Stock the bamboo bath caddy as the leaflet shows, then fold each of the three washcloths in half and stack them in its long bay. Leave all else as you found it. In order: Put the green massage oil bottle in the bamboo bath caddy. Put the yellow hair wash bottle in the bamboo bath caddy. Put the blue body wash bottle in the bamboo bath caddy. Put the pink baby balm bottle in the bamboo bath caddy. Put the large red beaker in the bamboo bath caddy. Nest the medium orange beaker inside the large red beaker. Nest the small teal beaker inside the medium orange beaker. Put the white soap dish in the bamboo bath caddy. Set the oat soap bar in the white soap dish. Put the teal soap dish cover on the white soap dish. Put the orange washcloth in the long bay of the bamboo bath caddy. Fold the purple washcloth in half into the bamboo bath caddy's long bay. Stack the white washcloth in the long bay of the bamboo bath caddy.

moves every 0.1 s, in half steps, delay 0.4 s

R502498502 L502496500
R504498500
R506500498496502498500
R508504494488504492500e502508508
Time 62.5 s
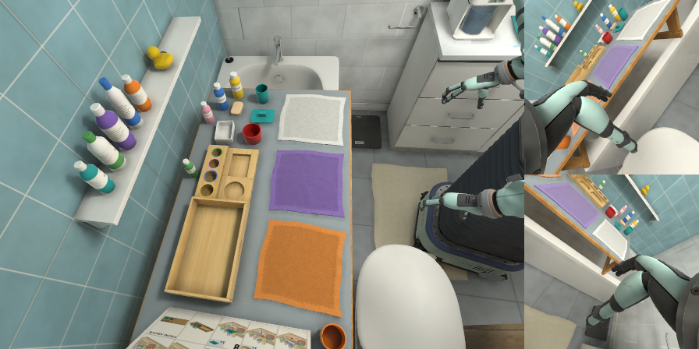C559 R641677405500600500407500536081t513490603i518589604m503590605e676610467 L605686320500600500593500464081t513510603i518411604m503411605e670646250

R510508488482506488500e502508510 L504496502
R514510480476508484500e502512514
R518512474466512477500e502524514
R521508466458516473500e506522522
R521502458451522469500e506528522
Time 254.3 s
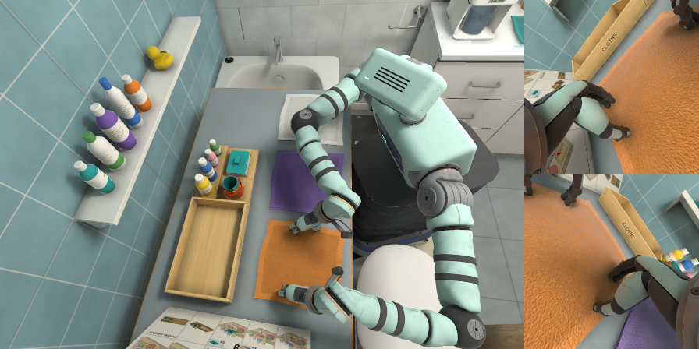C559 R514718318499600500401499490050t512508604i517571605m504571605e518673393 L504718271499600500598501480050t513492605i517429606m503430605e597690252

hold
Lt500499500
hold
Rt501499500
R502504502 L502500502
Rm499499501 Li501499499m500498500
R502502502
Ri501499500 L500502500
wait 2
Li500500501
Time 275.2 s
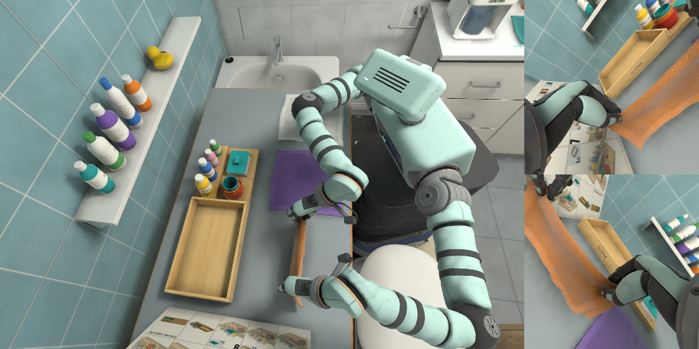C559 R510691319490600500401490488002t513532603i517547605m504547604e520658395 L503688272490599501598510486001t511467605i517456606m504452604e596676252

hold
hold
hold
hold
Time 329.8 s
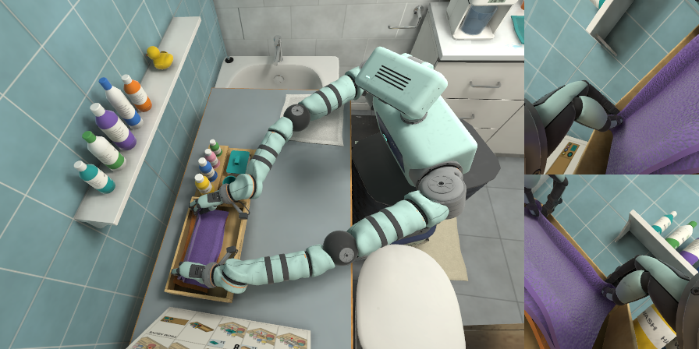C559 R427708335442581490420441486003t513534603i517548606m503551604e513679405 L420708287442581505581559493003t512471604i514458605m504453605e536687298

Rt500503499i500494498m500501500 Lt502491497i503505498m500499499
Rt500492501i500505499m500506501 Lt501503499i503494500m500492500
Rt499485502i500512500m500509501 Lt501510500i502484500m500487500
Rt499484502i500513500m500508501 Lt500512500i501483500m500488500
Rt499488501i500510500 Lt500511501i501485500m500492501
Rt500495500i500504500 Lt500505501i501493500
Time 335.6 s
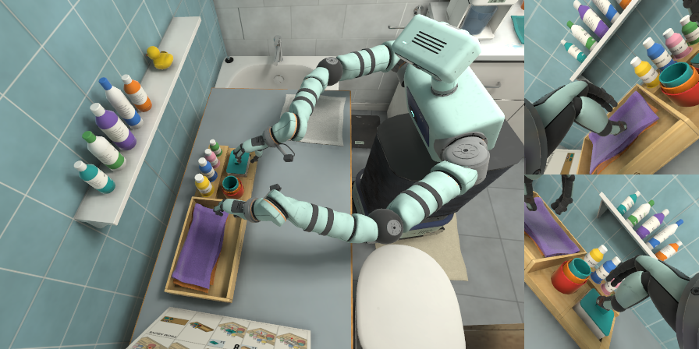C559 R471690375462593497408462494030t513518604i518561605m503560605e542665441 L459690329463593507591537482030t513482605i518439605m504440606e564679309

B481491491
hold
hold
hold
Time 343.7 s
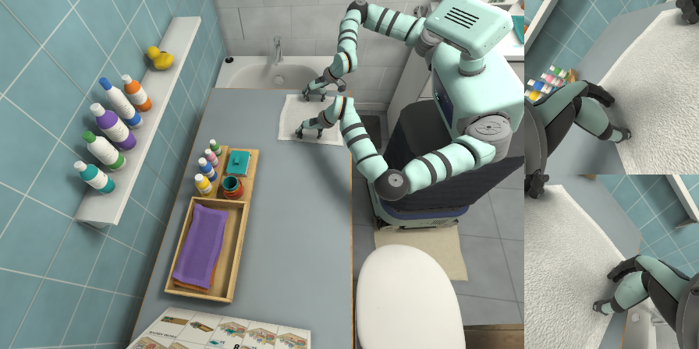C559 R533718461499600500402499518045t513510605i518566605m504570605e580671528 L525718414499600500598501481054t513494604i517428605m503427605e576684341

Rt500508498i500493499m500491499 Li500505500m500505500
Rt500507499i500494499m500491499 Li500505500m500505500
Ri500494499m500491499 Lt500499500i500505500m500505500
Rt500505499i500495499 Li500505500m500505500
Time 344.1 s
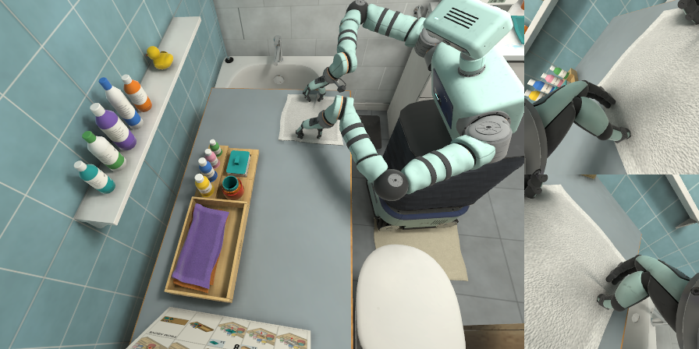C559 R533718461499600500402499518026t514522603i518558604m503564605e580671528 L525718414499600500598501481050t512493604i517433605m504430605e576684341

Rt500505499i500495499m500492499 Li500505500m500505500
Rt500505499i500495499 Li500505500m500505500
Rt500505499m500493499 Li500506500m500505500
Rt500506498i500495499 Li500506500m500506500
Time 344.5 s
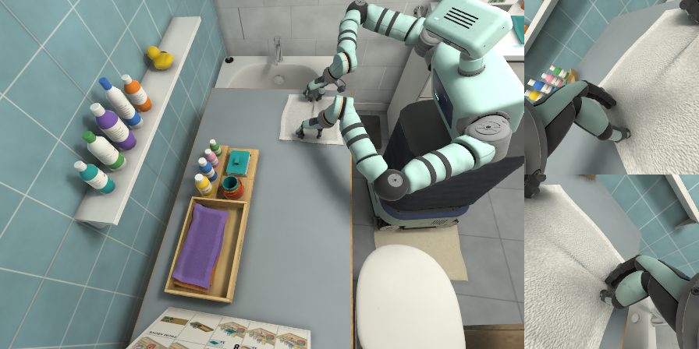C559 R533718461499600500402499518015t514529602i518553604m503559605e580671528 L524718414499600500598501481047t512493604i517436605m504432605e576684341

Rm500494499 Li500507499
Rt500507498i499495499 Li500508499m500506499
R504504498i499495499 Li500508499m500506499
Ri499494499m500495499 Lm500506499
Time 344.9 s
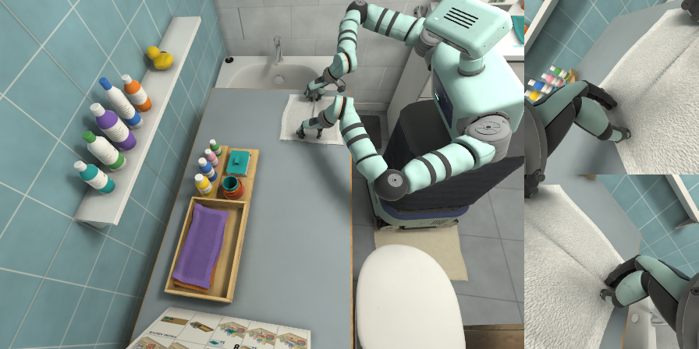C559 R533718461499600500402499518010t514530602i518550603m503555604e580671528 L524718414499600500598501482045t512494604i517439606m504435606e576684341

Rt500507498 Li500506500m500505500
Rt500508498i500493498 Li500506500m500505500
R504504500m501495499 Li500502499m500505500
Ri500493498 Lm500506500
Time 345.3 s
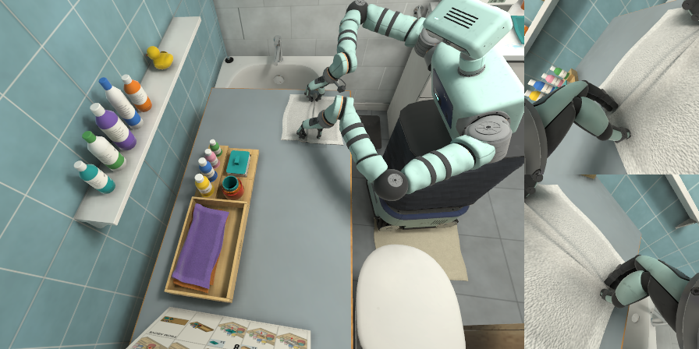C559 R533718461499600500402499518008t514531602i517550604m503553604e580671528 L524718414499600500598501481040t512493604i517444606m504439605e576684341

Rt500509497 Lm500506500
Ri500493498m500495499 Lm500504499
Rt500509497 Lt501492500i500505499m500503499
R504502500i500492498 Lt501486499i500509498m500505498
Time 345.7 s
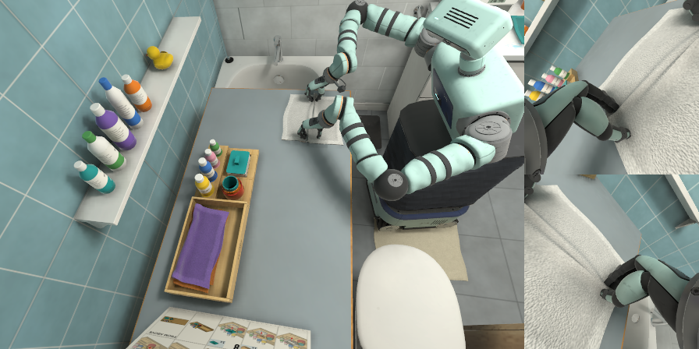C559 R533718461499600500402499518007t514531603i517549604m503552604e580671528 L524718414499600500598501482037t512493604i518445606m504443606e576684341

Rm500495498 Lt501481498i500511497m500506498
R502504500t500510497m500495498 L502500500t501482498i500510497m500507498
Rm500495498 Lt501485498i499508498m500506499
Ri499493497 Lt501489498i499507499m500506499
Rt500511496m500495498 L502502498t501492498i499506499m500505499
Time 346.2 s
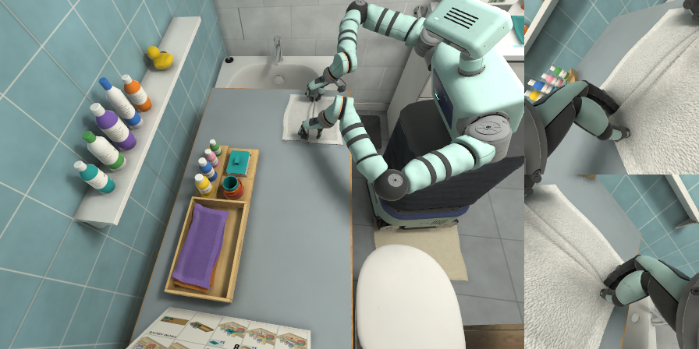C559 R533718461499600500402499518006t514531603i518548604m504551605e580671529 L525718414499600500598501481031t513491604i518448605m504445605e576684341

Ri499492497 Lt501492498i500507498m500505499
Lt501491498i500508498m500505500
Lt501490498i500509498m500505500
L502502500t501489497m500505499
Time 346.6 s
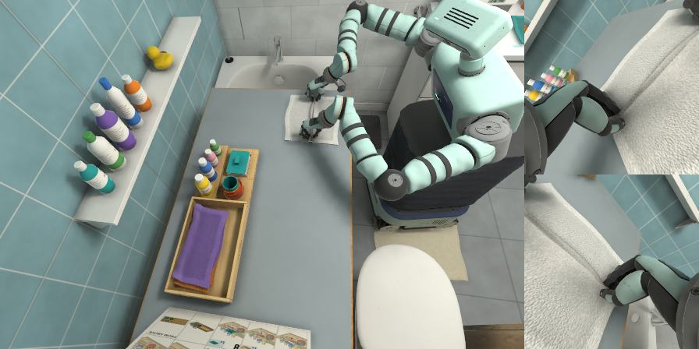C559 R533718461499600500402499518006t514531603i518548604m503550605e580671529 L525718414500600500598500481009t513476603i517457603m504452604e576684341

Lt501488497i499510497m500505499
Lt500486497i498510496m500505499
Lt500486496m500505499
Lt500484496i498511495m501506499
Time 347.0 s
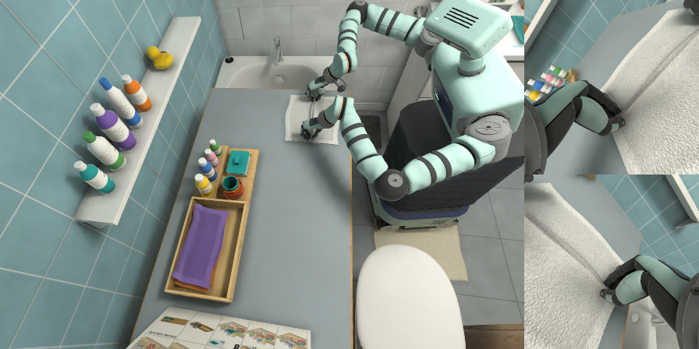C559 R533718461499600500402499518005t514531603i518548604m503550605e580671529 L525718414499600500598501482006t513476604i518459604m504457604e576684340

Lm501506498
L502502498
Lt501483495m500506497
hold
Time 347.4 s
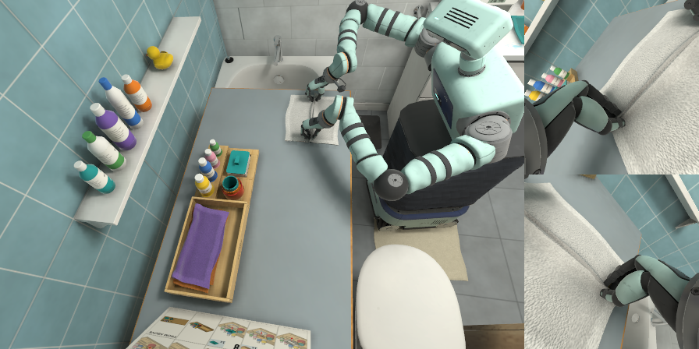C559 R533718461499600500402499518005t514531603i518548604m503550605e580671529 L525718414499600500598501482004t513476604i516460605m503459604e576684341

hold
hold
hold
hold
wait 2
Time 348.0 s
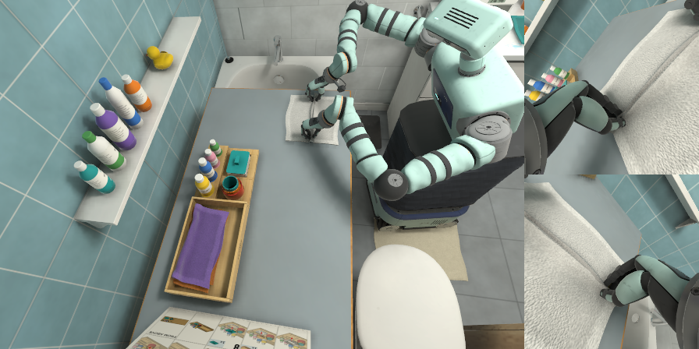C559 R533718461499600500402499518005t514531603i518548604m503550605e580671529 L524718414499600500598501482003t514476605i518460605m503461605e576684341

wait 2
R504500500
R504496500 L504498500
R502490500 L504490500
R502484500 L504484500
R502478498500502500500 L504478498
R504476498 L502476498
R502476498 L502478500500500498500
R502478500500500498500 L502478500
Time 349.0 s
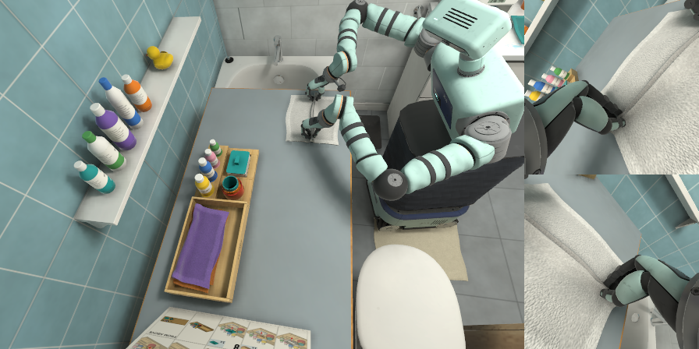C559 R533717461500600500402500518005t514531603i518547604m503548604e581670529 L524717414500600500598500481003t514476605i518460605m503461605e576684341

R502478500 L502478500
R502480498 L502480500
R502484498 L502484500
R502490500 L502490500
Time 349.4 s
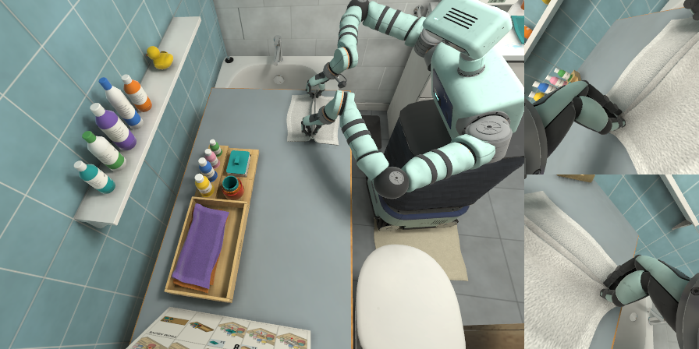C559 R533713461500600500402500519005t514531603i518547604m503548604e581667528 L525713414500600500598500481003t514476605i518460605m503461605e576681341

R502494500
hold
L502498498
hold
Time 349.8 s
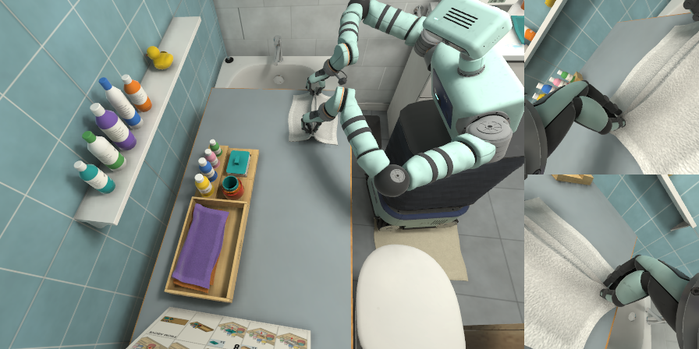C559 R533709461501600500402501519005t514531603i518547604m503548604e581665528 L525709414500600500598500481003t514476605i518460605m503461605e576679341

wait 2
R502494500 L502494500
R502488500 L502488500
R502482500 L502480500
R502476498 L502476498
R502474498 L502472500
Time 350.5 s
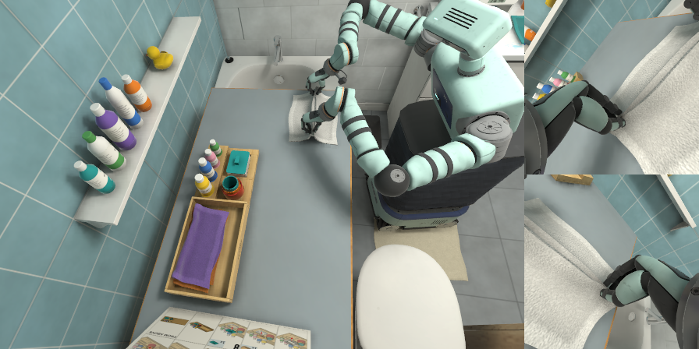C559 R533709461501600500402501519005t514531603i518547604m503548604e581665528 L525709414500600500598500481003t514476605i518460605m503461605e576679341

R502472500 L502472500
R502472500 L504472500
R502472500 L504470500
R502470500 L502472500
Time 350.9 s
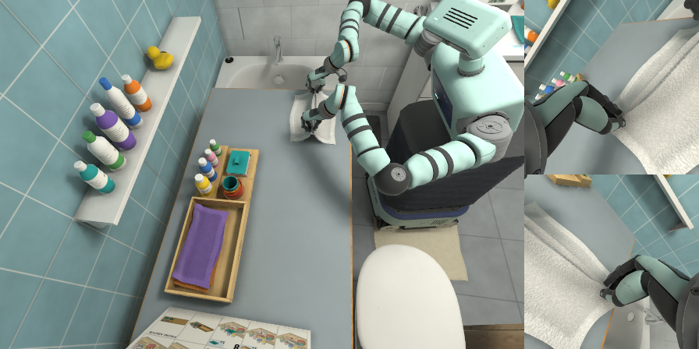C559 R533706461501600500402501519005t514531603i518547604m503548604e581663528 L524706414500600500598500481003t514476605i518460605m503461605e576677341

R502470500 L502472498
R502472498 L502470498
R502472498 L502472500
R502472500 L502472500
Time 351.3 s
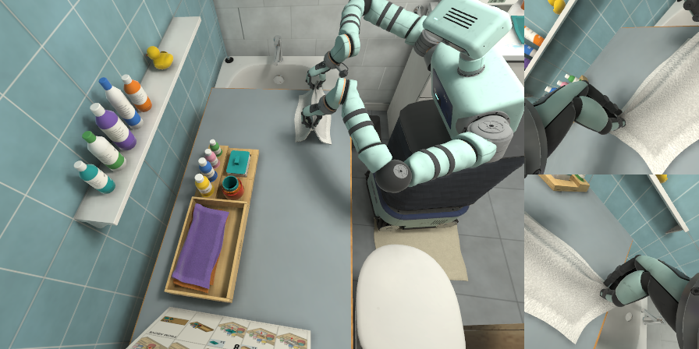C559 R533700461501600500402501519005t514531603i518547604m503548604e582660528 L525700414500600500598500481003t514476605i518460605m503461605e575673342

R502470500 L502472500
R502472500 L502472500
R502474500 L504472500
R504480498 L504480498
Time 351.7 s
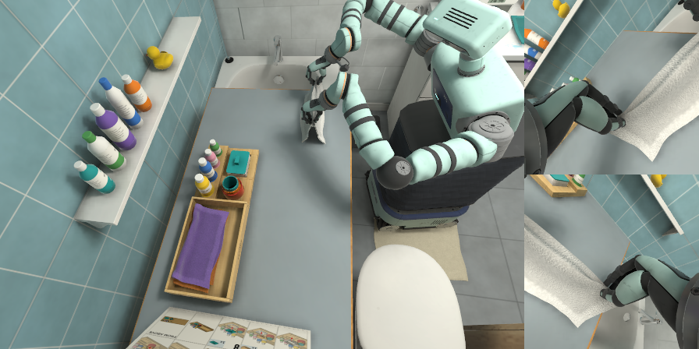C559 R533694461501600500402501519005t514531603i518547604m503548604e582657527 L524694414500600500598500481003t514476605i518460605m503461605e575669343

R502488498 L502486498
R502492500
hold
hold
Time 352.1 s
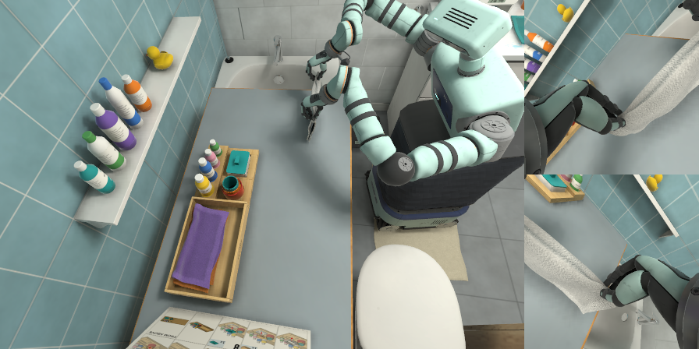C559 R533689461501600500402501519005t514531603i518547604m503548604e583655527 L525689414501600500598499481003t514476605i518460605m503461605e576666343

hold
hold
hold
hold
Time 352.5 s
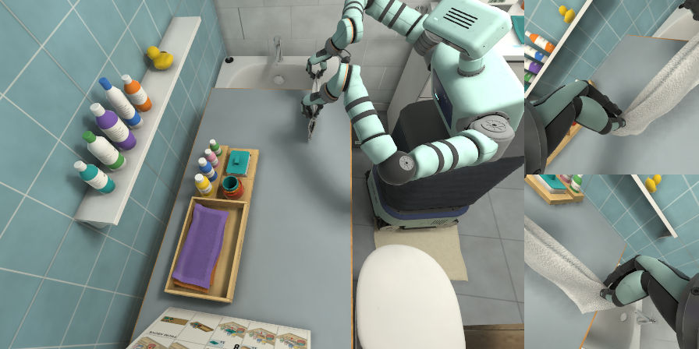C559 R533687461501600500402501519005t514531603i518547604m503548604e583654526 L524687414500600500598499481003t514476605i518460605m503461605e576665344

hold
hold
hold
hold
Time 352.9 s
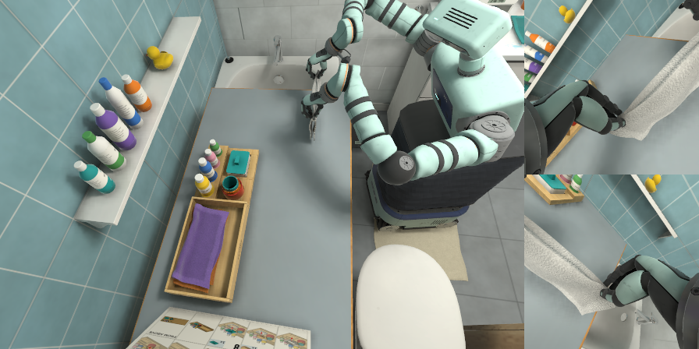C559 R533687461501600500402501519005t514531603i518547604m503548604e583654526 L524687414500600500598500481003t514476605i518460605m503461605e576665344

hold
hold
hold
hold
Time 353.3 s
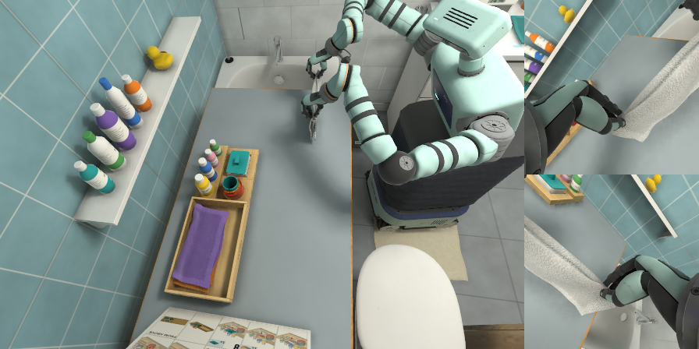C559 R533687461501600500402501519005t514531603i518547604m503548604e583654526 L524687414500600500598500481003t514476605i518460605m503461605e576665344

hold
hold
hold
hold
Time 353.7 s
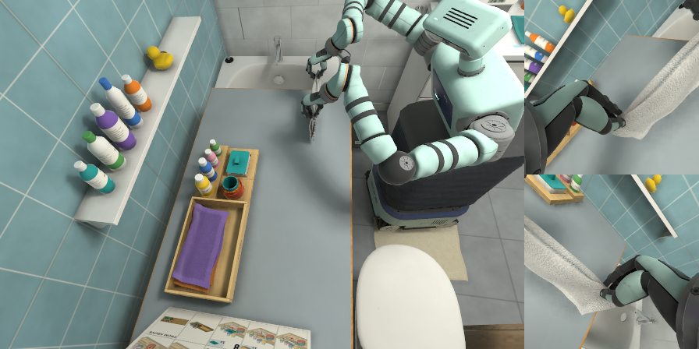C559 R533688461501600500402501519005t514531603i518547604m503548604e583654526 L524687414500600500598500481003t514476605i518460605m503461605e576665344

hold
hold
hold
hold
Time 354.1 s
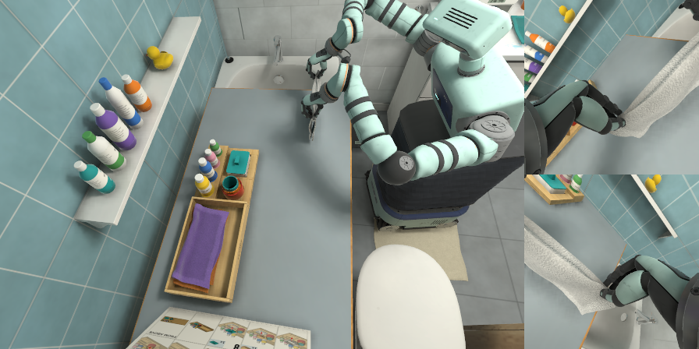C559 R533688461501600500402501519005t514531603i518547604m503548604e583654526 L524687414500600500598500481003t514476605i518460605m503461605e576665344

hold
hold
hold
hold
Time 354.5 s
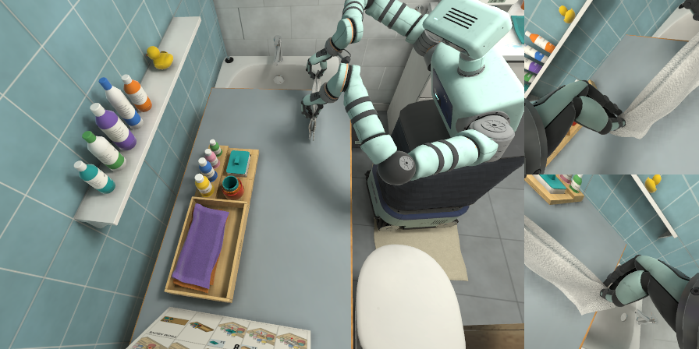C559 R533688461501600500402501519005t514531603i518547604m503548604e583654526 L524687414500600500598500481003t514476605i518460605m503461605e576665344

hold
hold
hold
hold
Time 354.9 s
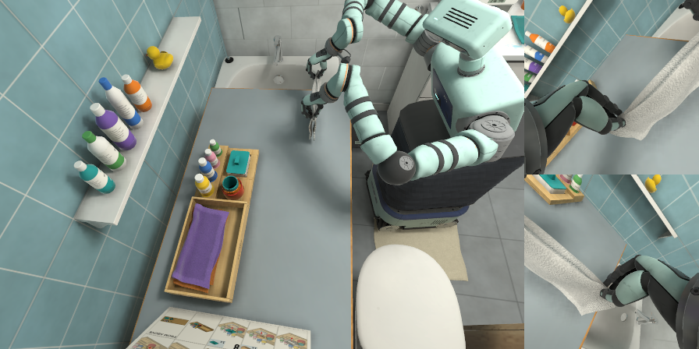C559 R533688461501600500402501519005t514531603i518547604m503548604e583654526 L524687414500600500598500481003t514476605i518460605m503461605e576665344

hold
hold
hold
R502496492 L502494494
